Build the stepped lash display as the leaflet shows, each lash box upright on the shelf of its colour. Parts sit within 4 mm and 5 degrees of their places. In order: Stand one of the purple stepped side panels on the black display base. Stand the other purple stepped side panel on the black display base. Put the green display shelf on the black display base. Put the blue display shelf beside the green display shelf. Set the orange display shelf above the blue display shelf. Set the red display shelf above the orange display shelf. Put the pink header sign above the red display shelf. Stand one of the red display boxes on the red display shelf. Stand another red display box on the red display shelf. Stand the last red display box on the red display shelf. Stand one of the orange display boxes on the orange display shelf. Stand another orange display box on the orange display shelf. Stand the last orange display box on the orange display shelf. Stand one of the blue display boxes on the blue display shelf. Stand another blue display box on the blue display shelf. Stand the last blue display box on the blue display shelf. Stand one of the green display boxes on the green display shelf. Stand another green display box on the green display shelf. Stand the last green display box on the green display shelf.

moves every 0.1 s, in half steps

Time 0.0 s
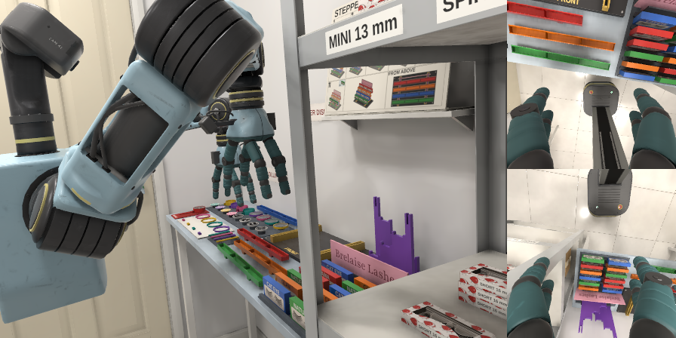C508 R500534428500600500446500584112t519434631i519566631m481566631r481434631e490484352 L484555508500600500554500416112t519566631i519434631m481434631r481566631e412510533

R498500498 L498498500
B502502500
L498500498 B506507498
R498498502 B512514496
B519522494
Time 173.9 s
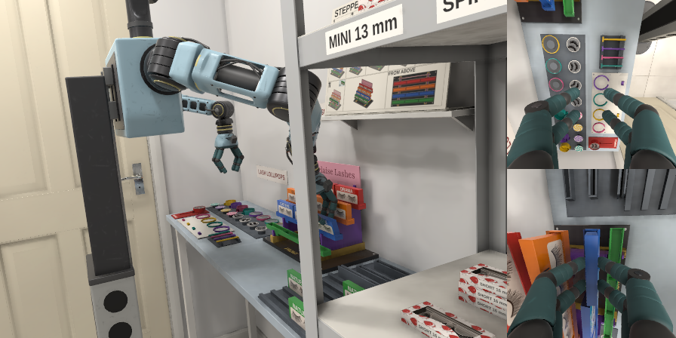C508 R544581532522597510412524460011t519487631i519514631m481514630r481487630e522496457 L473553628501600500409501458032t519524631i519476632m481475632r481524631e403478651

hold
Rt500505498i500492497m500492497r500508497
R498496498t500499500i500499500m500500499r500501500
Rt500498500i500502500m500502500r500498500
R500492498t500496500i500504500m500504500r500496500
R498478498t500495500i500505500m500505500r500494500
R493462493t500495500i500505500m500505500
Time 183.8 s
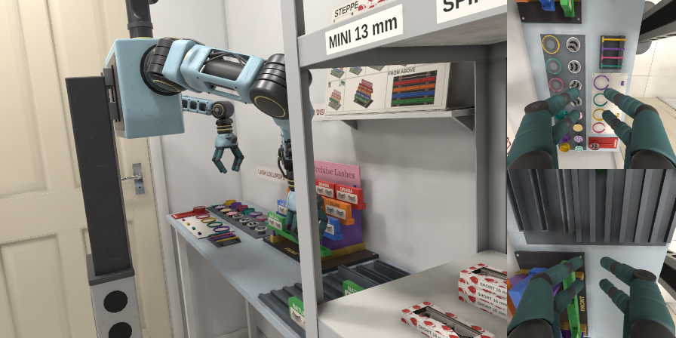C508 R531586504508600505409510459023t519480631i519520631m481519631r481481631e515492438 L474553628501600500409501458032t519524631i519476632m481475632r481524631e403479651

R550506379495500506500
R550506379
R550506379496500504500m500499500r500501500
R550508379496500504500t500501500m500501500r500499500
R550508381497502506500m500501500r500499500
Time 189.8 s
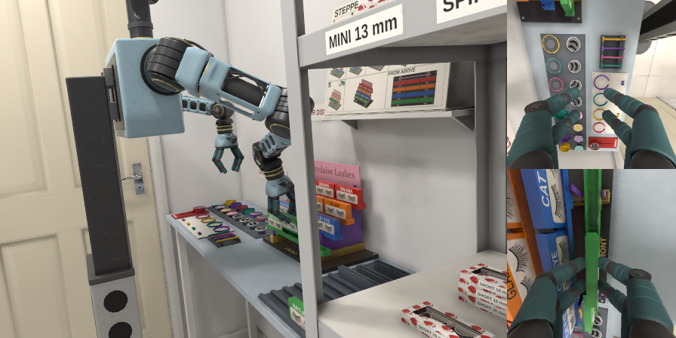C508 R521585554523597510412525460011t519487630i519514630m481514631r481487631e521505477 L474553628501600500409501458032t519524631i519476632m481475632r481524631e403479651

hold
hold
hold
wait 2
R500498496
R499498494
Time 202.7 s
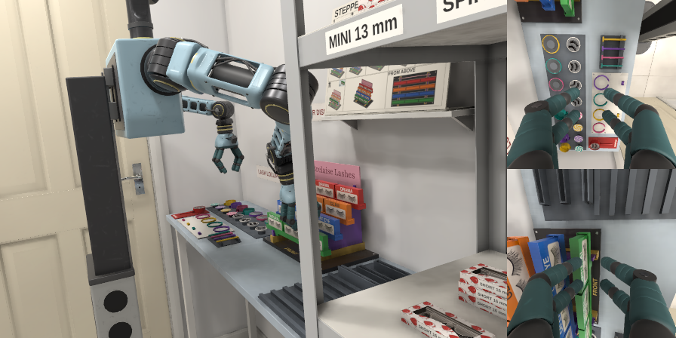C508 R529582521521597510412523460026t519479630i519521631m481521631r481479631e518495446 L474553628501600500409501458032t519524631i519476632m481475632r481524631e403479651

R470474402493500515500
R480476403493500517500t500494500i500506500m500506500r500494500
R486478405491500517500
R488478407491500515500t500495500i500506500m500506500r500494500
R488478407491500515500
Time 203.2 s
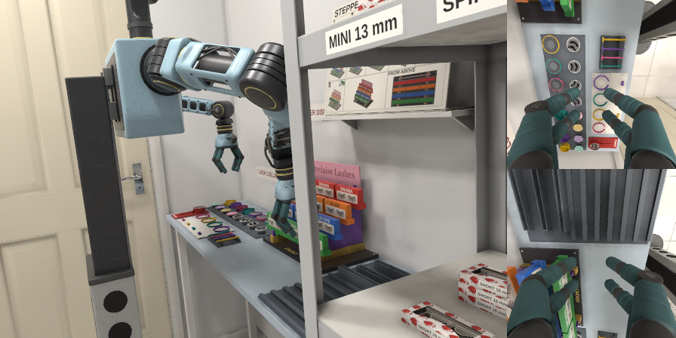C508 R524577501511599505410512459040t519472631i519528631m481528631r481472631e510487430 L474553628501600500409501458032t519524631i519476632m481475632r481524631e403479651

R488478409493500515500t500496500i500504500m500504500r500496500
R489480417493500513500
R490482431495500510500i500503500m500503500r500497500
R492486449495500508500
R495490464497500506500
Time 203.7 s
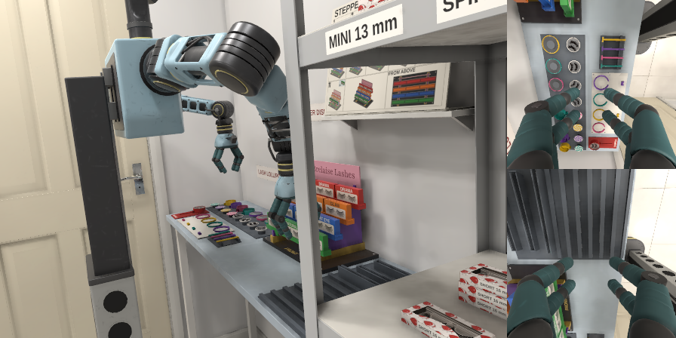C508 R521573484502600501409502458048t519468631i519532631m481532631r481468631e499480420 L473553627501600500409501458032t519524631i519476632m481475632r481524631e403479651

R496494480
R497498490498500502500
hold
hold
hold
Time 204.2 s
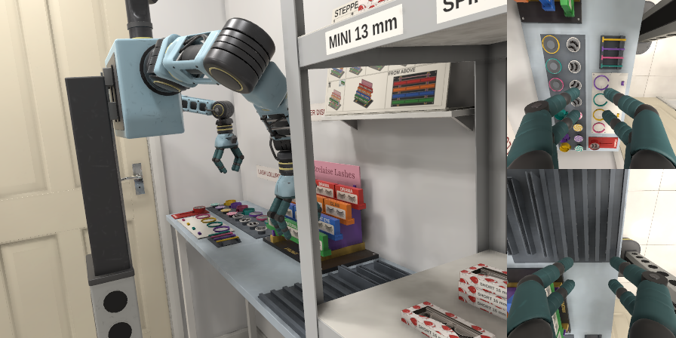C508 R521572481500600500409500458049t519468631i519533631m481533631r481467631e498479419 L474553628501600500409501458032t519524631i519476632m481475632r481524631e403479651

hold
hold
hold
hold
hold
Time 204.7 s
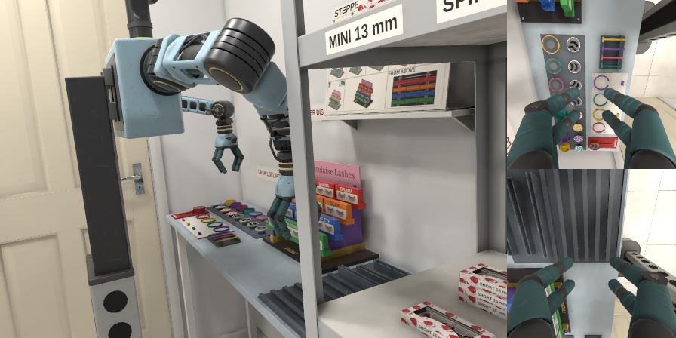C508 R521572481500600500409500458049t519468631i519533631m481533631r481467631e498479419 L474553628501600500409501458032t519524631i519476632m481475632r481524631e403479651

done
